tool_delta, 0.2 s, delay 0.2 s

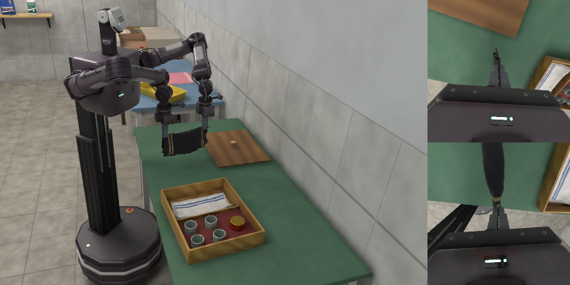R -199 795 1520, 0 100 -1, 49 -1 -87, 2. L -10 795 1628, 1 100 0, 50 -1 -87, 2. Base. Camera 1027, 2 48 88, 100 -5 0

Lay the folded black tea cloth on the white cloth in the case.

R500501500500500500498 L500501500500500500498 B542469483
